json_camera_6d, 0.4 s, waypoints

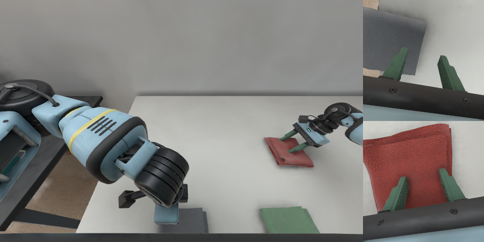R 498 111 582, -39 65 66, -4 -72 69, 53. L -30 236 361, 0 69 72, -1 -72 69, 53. Base. Head 0 46. Camera 1321, 0 -70 -72
{"right": {"position": [0.498, 0.111, 0.582], "rotation": [-0.920, -0.239, -0.311, -0.045, -0.724, 0.688], "gripper": 0.053}, "left": {"position": [-0.030, 0.236, 0.361], "rotation": [-1.000, 0.007, -0.002, -0.007, -0.720, 0.694], "gripper": 0.053}, "base": [0.000, 0.000, 0.000], "head": [0.001, 0.798]}

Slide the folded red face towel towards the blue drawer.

{"right": {"position": [0.509, 0.142, 0.556], "rotation": [-0.920, -0.239, -0.309, -0.044, -0.722, 0.691], "gripper": 0.053}, "left": {"position": [-0.030, 0.236, 0.360], "rotation": [-1.000, 0.007, -0.003, -0.007, -0.720, 0.694], "gripper": 0.053}, "base": [0.000, 0.000, 0.000], "head": [0.001, 0.799]}
